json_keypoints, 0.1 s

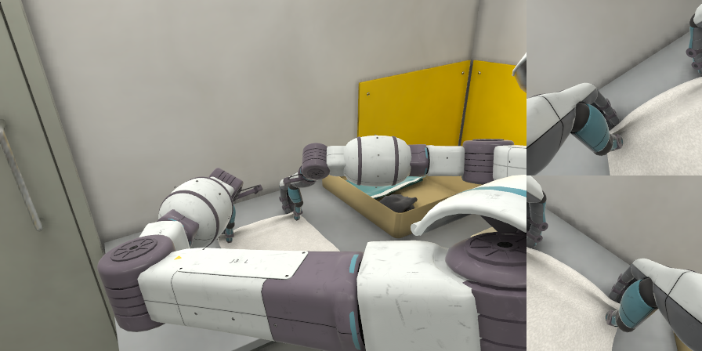R 901 16 21, 0 1 -100, 100 2 0, 23, tips 21 34 153, 30 78 155, 6 78 155. L 904 256 22, 0 0 -100, -100 -2 0, 21, tips 21 -35 153, 30 -77 155, 6 -75 155. Base. Camera -85 524 704, 83 -35 -44, -42 -90 -8
{"right": {"points": [901.6, 15.2, 141.4, 879.4, 16.0, 21.5, 922.8, 16.8, 21.4], "thumb": [21.1, 34.2, 152.9], "index": [30.0, 77.7, 154.7], "middle": [5.6, 78.2, 154.5]}, "left": {"points": [903.9, 256.1, 142.0, 883.3, 255.2, 22.0, 924.4, 256.1, 22.0], "thumb": [21.2, -34.6, 153.4], "index": [29.5, -77.3, 154.8], "middle": [5.9, -74.9, 155.1]}, "base": [0.0, 0.0, 0.000]}

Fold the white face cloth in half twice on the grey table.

{"right": {"points": [898.6, 15.1, 138.5, 879.8, 16.0, 18.5, 916.5, 16.6, 18.4], "thumb": [21.2, 37.1, 152.9], "index": [30.0, 72.7, 154.7], "middle": [5.6, 73.2, 154.5]}, "left": {"points": [901.1, 255.8, 139.0, 885.4, 255.2, 19.0, 917.0, 255.8, 19.0], "thumb": [21.2, -39.7, 153.4], "index": [29.5, -71.3, 154.8], "middle": [5.9, -68.9, 155.0]}, "base": [0.1, -0.1, 0.000]}
